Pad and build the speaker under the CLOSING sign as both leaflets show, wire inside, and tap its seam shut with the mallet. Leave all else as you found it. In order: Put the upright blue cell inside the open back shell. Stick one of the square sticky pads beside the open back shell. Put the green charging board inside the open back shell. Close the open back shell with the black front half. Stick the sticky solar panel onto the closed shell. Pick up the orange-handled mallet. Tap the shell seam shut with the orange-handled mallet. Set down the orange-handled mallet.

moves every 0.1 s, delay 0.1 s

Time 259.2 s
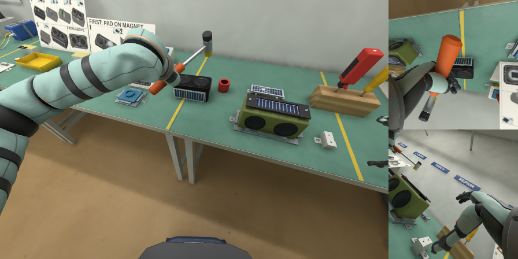C553 R614579300476557578484418555081t513479597i518600598m503600599e627557183 L478563359478519596439420502000t512444594i517468599m504468598e409550295 E502537

L498503497499500501500
L497533497492500508500
L497565497485500514500
L497579498482500517500
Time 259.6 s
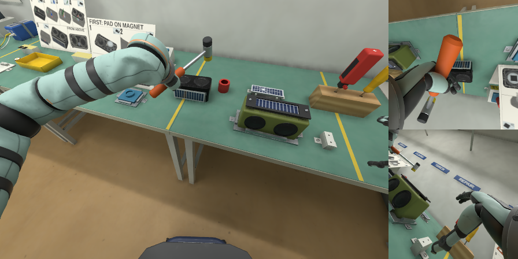C553 R614579300476557578484418555081t513479597i518600598m503600599e627557183 L478570359477523594444417507000t512444594i517468599m504469597e411552296 E502537

L497563497485500514500
L500474498506500494500t505487491i499516489m500501501e495497498
L502394500524500475500
L500411498520500479500t508488491i499514490m500505496
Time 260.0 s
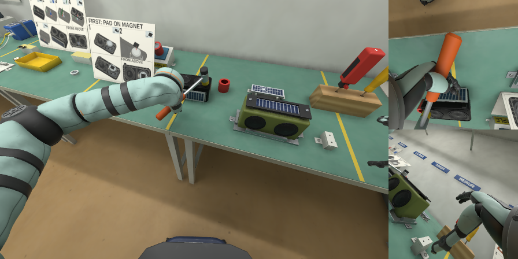C553 R614579300476558578484418555081t513479597i518600598m503600599e627556182 L477586358473531591455412517000t512444594i517468599m504469598e414557296 E502537

L499464497509500491500
Lt506487490i498517487m500502498
Lt507491495i499512492m500504498
L499497500t508488492i499514491m500505497
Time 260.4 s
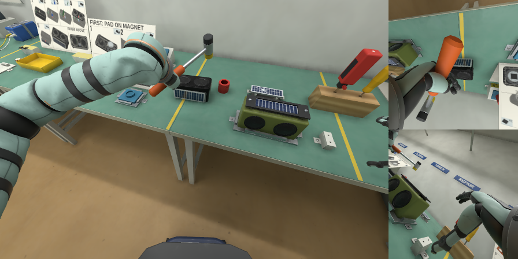C553 R614579300476557578484418555081t513479597i518600598m503600599e627557183 L478564359478519596440420502000t512444594i517468599m504469597e409551295 E502537

Lt508488491
L498508497498500502500i498515490m500506496
L497567499484500516500i498516489
L496607500474500526500
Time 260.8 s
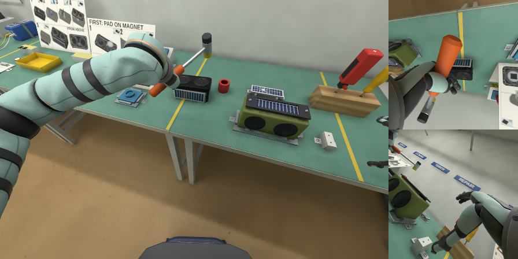C553 R614579300476557578484418555081t513479597i518600598m503600599e627557183 L478566359477520595441419503000t512444594i517467600m504469598e409552295 E502537

L499517501495500504500
L502409501520500478500t505488491i498517487m500501500
L499413497519501479500t507488491i498515489m500504496
L498465496t507489492m501506495
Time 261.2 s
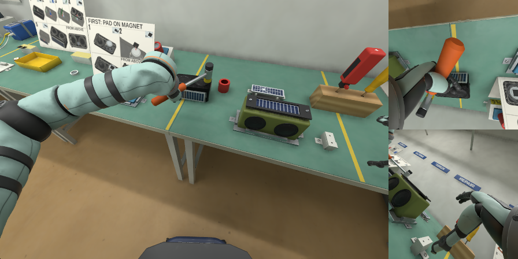C553 R614579300476558578484418555081t513479597i518600598m503600599e627556182 L477572359476525594446416508000t512444594i517467600m504468598e411552294 E502537

L499493500502500498500t505488491i498516488m500502499
Lt507488492i499514490m500504497
hold
Lm500506496
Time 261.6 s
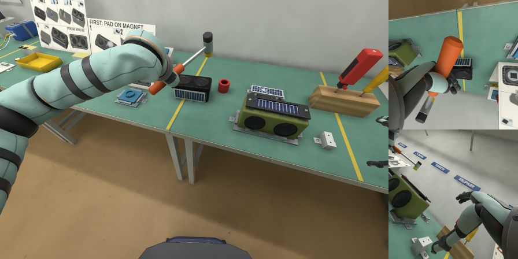C553 R614579300476557578484418555081t513479597i518600598m503600599e627557183 L477564360478520595440420503000t512444594i517468599m504469598e409550295 E502537

L497497497m500505497
L490498500
L481498503t508488491m500505496
L470498506
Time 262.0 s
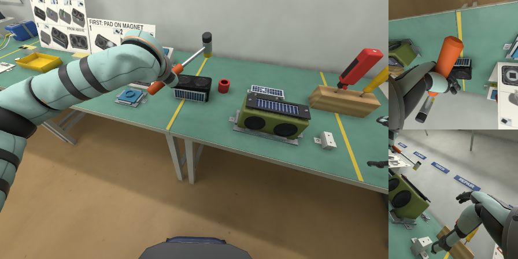C553 R614579300476557578484418555081t513479597i518600598m503600599e627557183 L476564360478520596440420503000t512444594i517468599m504469598e408550294 E502537

L463498507
L460498507t508489492
L461498506
L466498505
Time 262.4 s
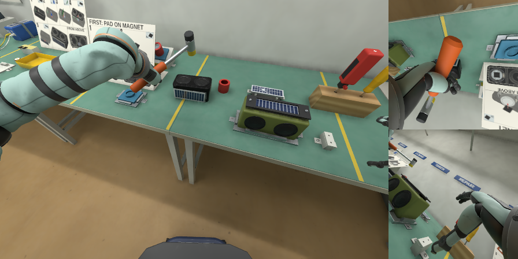C553 R614579300476557578484418555081t513479597i518600598m503600599e627557183 L461564363478520596440420503000t512444594i517468599m504469597e397550288 E502537

L472497505
L481498503m500505496
L489498501
L495498500
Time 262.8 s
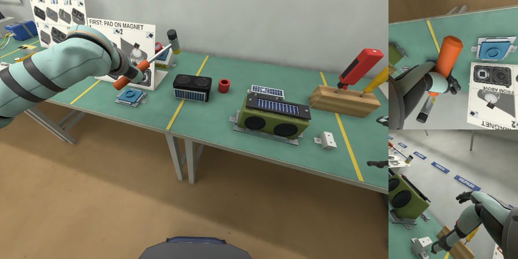C553 R614579300476557578484418555081t513479597i518600598m503600599e627557183 L449564366478520596440420503000t512444594i517468599m504469597e391550282 E502537

L498509499497500502500
L498567498484499516500
L497606497476499525500
L500517499496500504500
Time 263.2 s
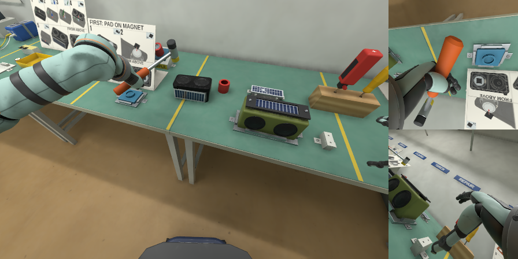C552 R614579301476557579484418555081t513479597i518600598m503600599e627557183 L447578366475528593449415512000t512444594i517468599m504470596e393553285 E502537

L503411500519500479500t505488491i498516488m500501501e481480487
L501413496519500480500t507488492i499514490m500504498
L499463495508500491500t507489492m500506495
Lt505488491i499516488m500502499
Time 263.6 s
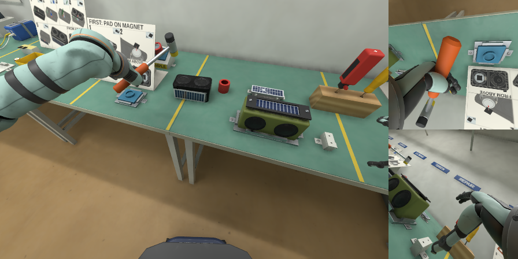C553 R614579300476557578484418555081t513479597i518600598m503600599e627557183 L448566366477521595441419504000t512444594i517468599m504469598e391551283 E502537

Lt507488491i499514490m500505496
L500498501501500499500t507489492m500505497
hold
hold
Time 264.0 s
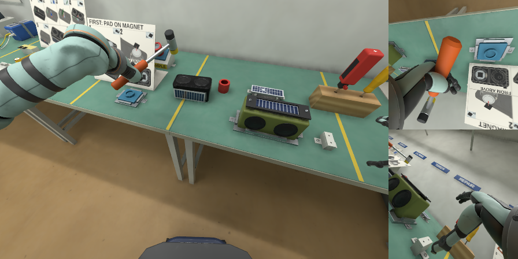C553 R614579300476558578484418555081t513479597i518600598m503600599e627557182 L448565366477521595440420503000t512443594i517468599m504469597e390551282 E502537

Lm500505496
hold
hold
hold
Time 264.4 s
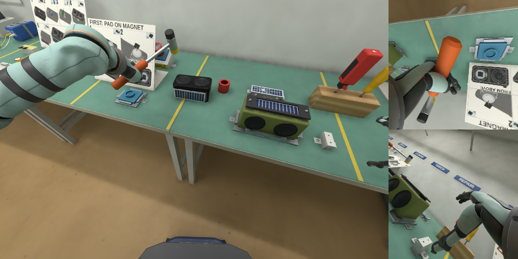C553 R614579300476557578484418555081t513479597i518600598m503600599e627557183 L448564366477521595440420503000t512443594i517468599m504469597e390551283 E502537

Lt508489492
hold
L499498498i499513491
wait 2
Lm500505496
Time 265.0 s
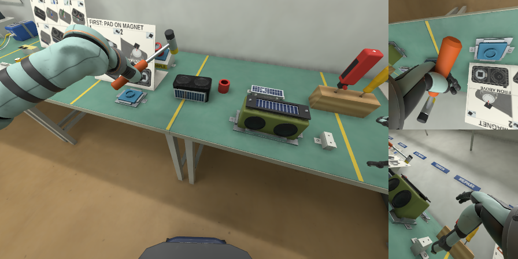C553 R614579300476557578484418555081t513479597i518600598m503600599e627557183 L448564366478521595440420503000t512443594i517468599m504470597e390551282 E502537

hold
hold
hold
hold
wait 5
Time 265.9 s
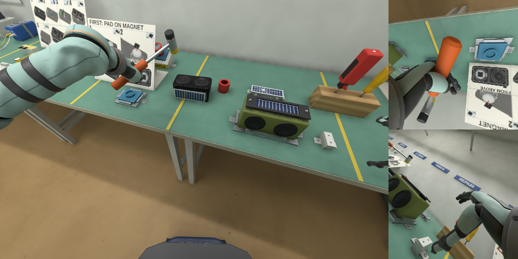C553 R614579300476557578484418555081t513479597i518600598m503600599e627557183 L448564366477521595440420503000t512443594i517468599m504470596e390551282 E502537

hold
Lm500505496
L499529497493500507500
L498595494478500522500
L499582493481500519500
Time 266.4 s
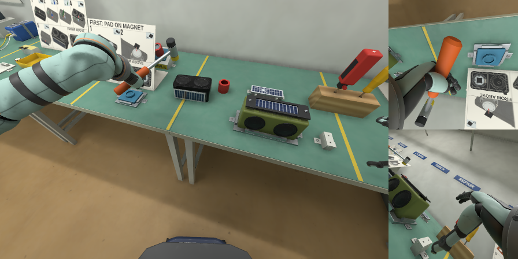C552 R614579301476557578484418555081t513479597i518600598m503600599e627557183 L447576366475527593448415511000t512443594i517468599m504470596e391552284 E502537

L501466497508500492500
L502402499522500477500t505488491i499516488m500500502
L500433496515500484500t507489492i499514490m500505497
L500480497m500505496
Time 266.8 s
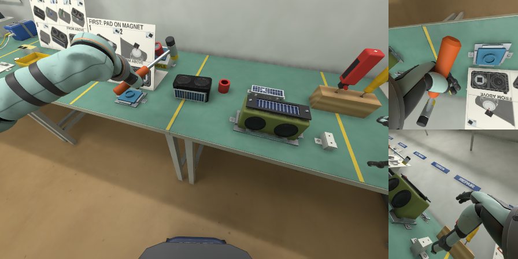C553 R614579300476557578484418555081t513479597i518600598m503600599e627557183 L448566365477521595442419504000t512443594i517468599m504469598e391551282 E502537

Li499513492m500506495
hold
Li499514491
L499496497t507490493i498515489
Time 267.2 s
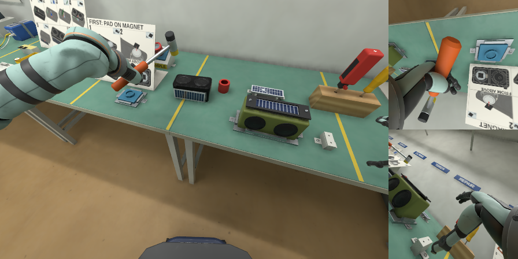C553 R614579300476558578484418555081t513479597i518600598m503600599e627557183 L448565365477521595440420503000t512443594i517467600m504470597e390550281 E502537

hold
hold
L500497499i499513491m500506495
Li499512492
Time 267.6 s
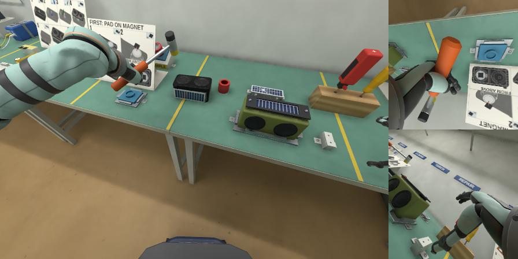C553 R614579300476557578484418555081t513479597i518600598m503600599e627557183 L448565365477520595440420503000t512443594i517468599m504470596e390550282 E502537

hold
Li499513491
hold
L499498499
hold
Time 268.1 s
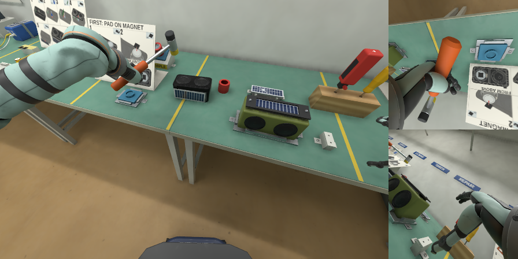C553 R614579300476557578484418555081t513479597i518600598m503600599e627557183 L448564365477520595440420503000t512443594i517468599m504470596e390550282 E502537

L500498502
L503497512m500506495
L505497521501500499500
L506498524502500498500
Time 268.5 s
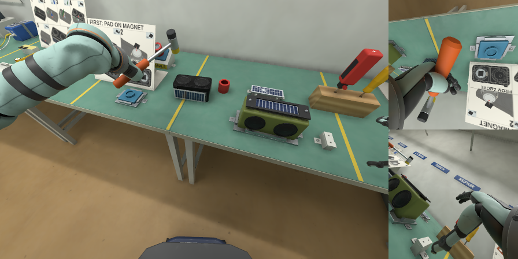C553 R614579300476557578484418555081t513479597i518600598m503600599e627557183 L449564369477520595440420503000t512443594i517468599m504470595e392551284 E502537

L505497520
L503497510
L500518501496501504500
L497580497481501519500m500507495
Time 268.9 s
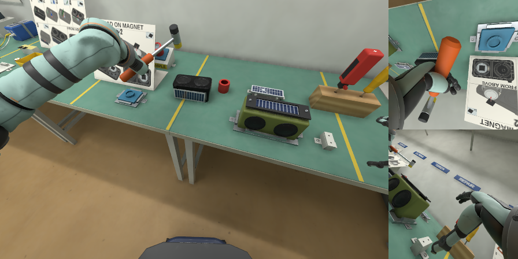C553 R614579300476557578484418555081t513479597i518600598m503600599e627557183 L451565376477520595440420503000t512443594i517468599m504470595e397552288 E502537

L496596497478500522500
L500493500502499498500
L502404500522500477500t505488491i499516488m500499503
L500422496517500482500t507489492i499514490m500504498
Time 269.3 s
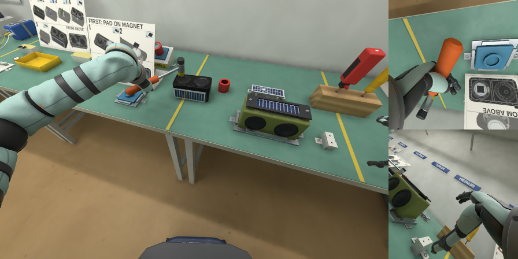C553 R614579300476558578484418555081t513479597i518600598m503600599e627557182 L450577376475527593448415511000t512443594i517468599m504470596e401556289 E502537

L499471496506500493500t507490493i499513491m500505496
Lm500506494
hold
hold
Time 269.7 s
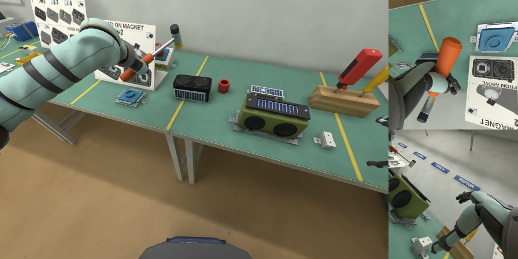C553 R614579300476557578484418555081t513479597i518600598m503600599e627557183 L451564376478520595440420503000t512443594i517468599m504470596e397552288 E502537

hold
hold
L499497498501500499500i499512492m500506496
hold
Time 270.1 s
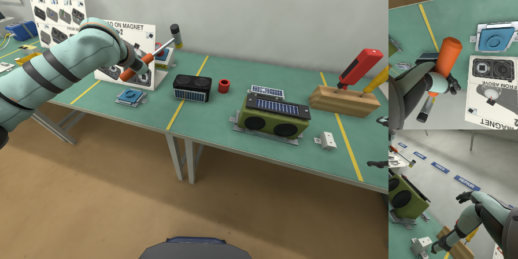C553 R614579300476557578484418555081t513479597i518600598m503600599e627557183 L451564376478520596440420502000t512443594i517468599m504470596e397552288 E502537

hold
hold
Lt507490494m500506495
hold
L506498497m500507494
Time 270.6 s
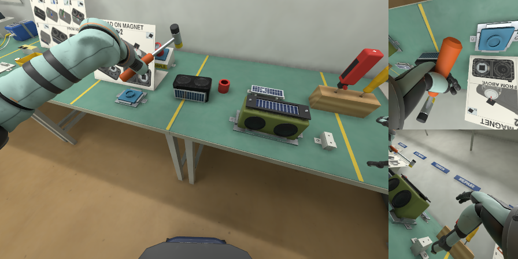C553 R614579300476557578484418555081t513479597i518600598m503600599e627557183 L451564376478519596440420502000t512444594i517468599m504470596e397552288 E502537

L515499496t507490493
L524498494
L532497491
L537498490
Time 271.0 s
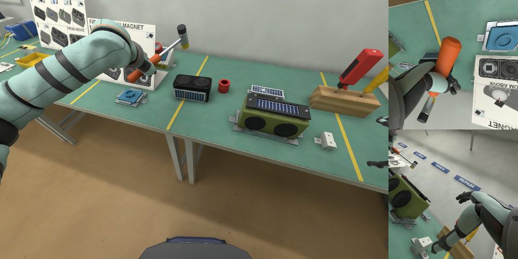C553 R614579300476557578484418555081t513479597i518600598m503600599e627557183 L459564375478519596440420502000t512443594i517468599m504471595e400552290 E502537

L537498491500500499500
L533499491
L528498492i499512492
L519498494
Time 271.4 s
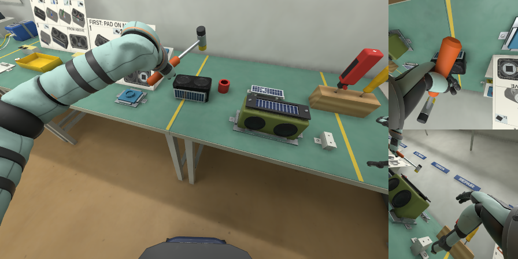C553 R614579300476557578484418555081t513479597i518600598m503600599e627557183 L475564371478520595440420502000t512443594i517468599m504471595e410552295 E502537

L511497496m501507494
L505498497500501499500
L500500498
L498548498489500511500
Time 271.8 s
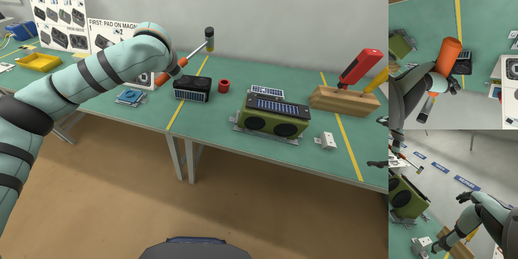C553 R614579300476557578484418555081t513479597i518600598m503600599e627557183 L480565370478520596440420503000t512443594i517468599m505471595e415552297 E502537

L497610497474500526500
L498552498487500512500m500506495
L501429500516500483500t505488491i499516489m500498504
L500404499522500477500
